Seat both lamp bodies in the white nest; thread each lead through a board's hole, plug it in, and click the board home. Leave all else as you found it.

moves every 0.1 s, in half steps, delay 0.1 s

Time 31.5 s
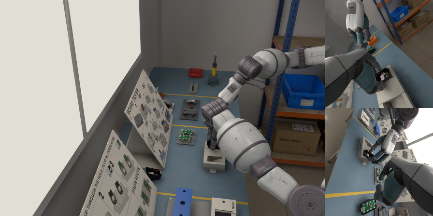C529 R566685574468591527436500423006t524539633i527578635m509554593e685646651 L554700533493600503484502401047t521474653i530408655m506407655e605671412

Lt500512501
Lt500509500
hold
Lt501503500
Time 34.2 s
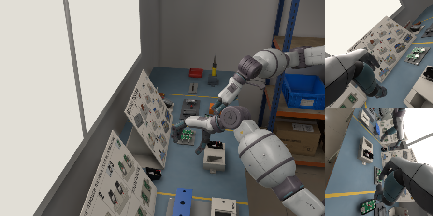C529 R566685574468591527436500423006t524539633i527578635m509554593e685646651 L521683505467594506584532456076t522490653i530394655m506394655e623686405

L433508464510450511500
L429506465508450509500e501520557
L429508465508448509500e494514562
L436506468508452509500
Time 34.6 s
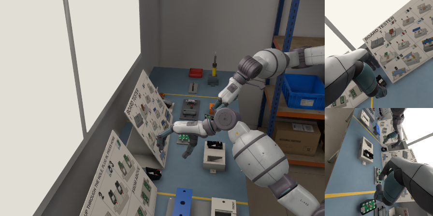C529 R566685574468591527436500423006t524539633i527578635m509554593e685646651 L506684497461592500592539491076t522490653i530394655m506394655e624690416

L447508474505460507500
L465504483503474506500
L485502492501488504500
hold
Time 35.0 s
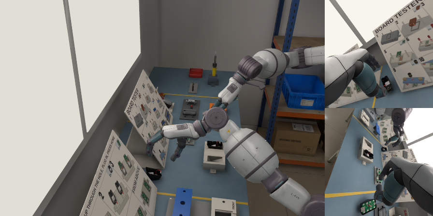C529 R566685574468591527436500423006t524539633i527578635m509554593e685646651 L499685493459591496590542510076t522490653i530394655m506394655e623691424

L500500500
hold
hold
hold
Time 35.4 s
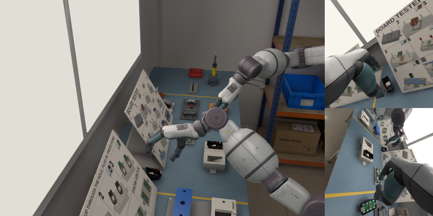C529 R566685574468591527436500423006t524539633i527578635m509554593e685646651 L499685493458591495590542510076t522490653i530394655m506394655e623691424

hold
L491518497
L483536495500498500500
L476554492
L474560492500498500500
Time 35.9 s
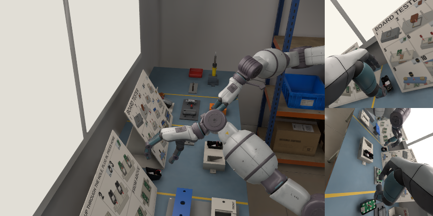C529 R566685574468591527436500423006t524539633i527578635m509554593e685646651 L496690493458591495590542511076t522490653i530394655m506394655e624692425

L475558494e504502499
L479546495
L485532496
L492526499
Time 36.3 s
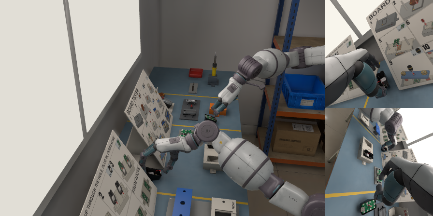C529 R566685574468591527436500423006t524539633i527578635m509554593e685646651 L491701491459591494590542512076t522490653i530394655m506394655e624692425

L492516499
L494512499
L498508498
hold
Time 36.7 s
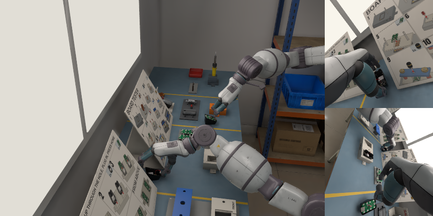C529 R566685574467591527436500423006t524539633i527578635m509554593e685646651 L490703491459591495590542512076t521490653i530394655m506394655e624692426

L498508498
hold
Lt500498501i500502500m500502500
Lt500494500i500505500m500505500
Lt500495500i500505500m500505500
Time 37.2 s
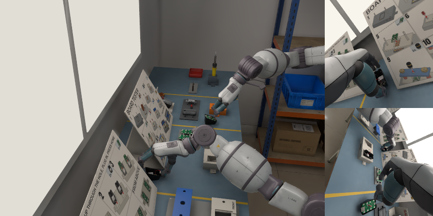C529 R566685574467591527436500423006t524539633i527578635m509554593e685646651 L490703491459591495590541512072t521488653i530396655m506396655e624692426

Lt500496500i500505500m500505500
Lt500496500i500505500m500505500
Lt500498500i500501500m500501499
Lt500493500i500503500m500501499
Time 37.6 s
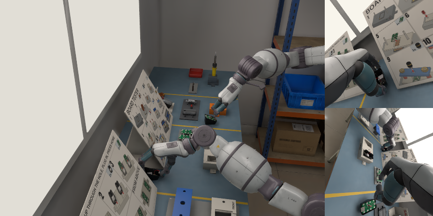C529 R566685574467591527436500423006t524539633i527578635m509554593e685646651 L490704491459591495590542512064t522485653i530400655m506401655e624692426

Lt500489499i500505499m500502499
Lt500489499i500506499
Lt501489499i500508500m500506500
hold
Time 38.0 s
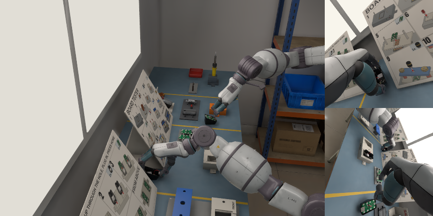C529 R566685574468591527436500423006t524539633i527578635m509554593e685646651 L490704491459591494590542512060t521481653i530401654m506401654e624692426

Lt501489499i500508499
hold
Lt500490499
Lt500491499i499506500
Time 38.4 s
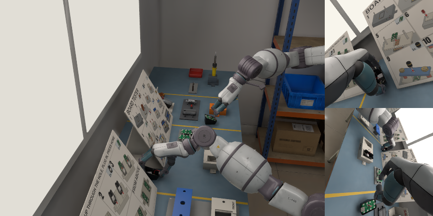C529 R566685574468591527436500423006t524539633i527578635m509554593e685646651 L490704491458591494590542512059t522482653i530402654m506402655e624692426

Lt500492499i499505500m500504499
L502498500m500503499
L506490501
L514470502
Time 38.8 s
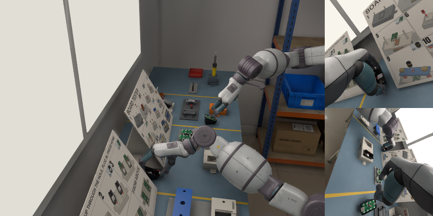C529 R566685574468591527436500423006t524539633i527578635m509554593e685646651 L490704491458591494590542512060t522482653i529402654m506402654e625693426

L523450504
L535440506500502498500e496496490
L549440512501504494500e496496488
L570454519500508486500e502500489
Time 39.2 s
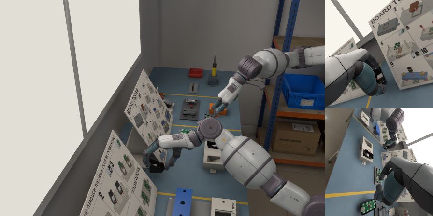C529 R566685574468591527436500423006t524539633i527578635m509554593e685646651 L498692492460591495591541510058t521481653i529403654m506403654e625692424

L588472530501512480500t500492500i500506500m500503500e509506492
L599484534500516476500t500505501i501497501m500499501
L601488534500518474500
L571492525501512480500i500496500
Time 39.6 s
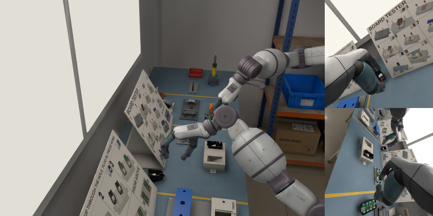C529 R566685574468591527436500423006t524539633i527578635m509554593e685646651 L518688499473596499596527501054t522479653i530405655m506404655e627694422

L530500511
hold
hold
L500498500
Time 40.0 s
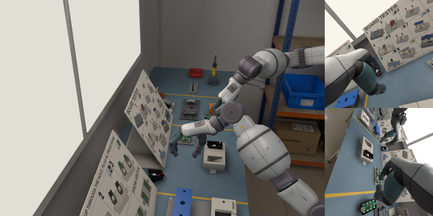C529 R566685574468591527436500423006t524539633i527578635m509554593e685646651 L522688500477597499597523499057t522480653i530403655m506404655e628694423

hold
L500500500
hold
hold
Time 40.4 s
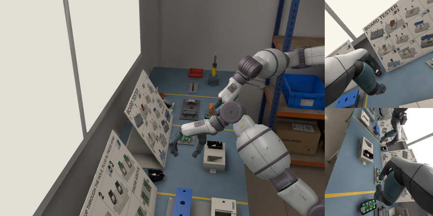C529 R566685574468591527436500423006t524539633i527578635m509554593e685646651 L522688500478597499597522499057t522480653i530403655m506404655e627694423

hold
hold
L485500494497498496500t500501500m500499500
L468502489495494493500t500504500i500496500m500496500
L450502482492490487500t500508500i500493500m500492500
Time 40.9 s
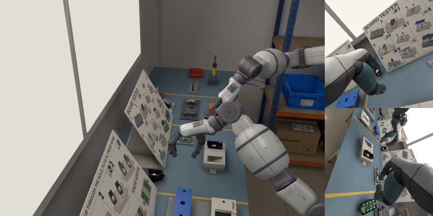C529 R566685574467591527436500423006t524539633i527578635m509554593e685646651 L519688499480598497598520500059t521482653i530402655m506402655e625693425

L442504479490488486500t500510500i500490500m500490500
L436504478490488486500t500511500i500489500m500489500
L438504478490490486500t500511500i500489500m500489500
L438502478489490484500t500510500i500491500m500491500
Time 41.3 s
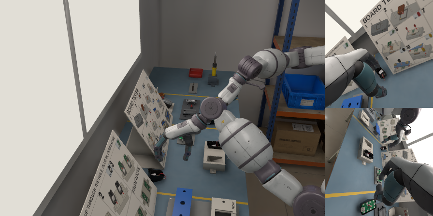C529 R566685574468591527436500423006t524539633i527578635m509554593e685646651 L506689494492599489599509507086t521494653i530389655m505389655e615685431

L440506477488488486500
L448516482490490489500
L462530488492494491500
L478540491e492492503
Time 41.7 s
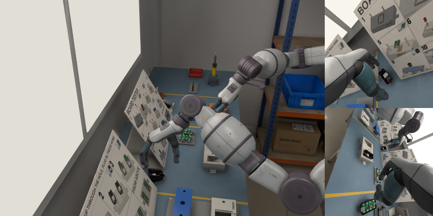C529 R566685574468591527436500423006t524539633i527578635m509554593e685646651 L496692490503598482599500514097t521501653i530384655m505384655e607678437

L491542495498498500500e505506495
L500542498e513514494
L502536500
L500528500
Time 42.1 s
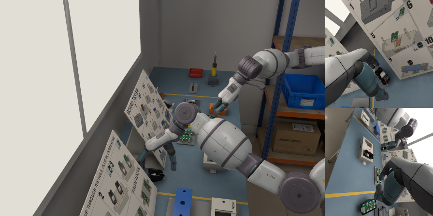C529 R566685574468591527436500423006t524539633i527578635m509554593e685647651 L495701489503598481599500515097t521501653i530384655m505384655e608679436

L500524500
L500518500
L500514500
hold
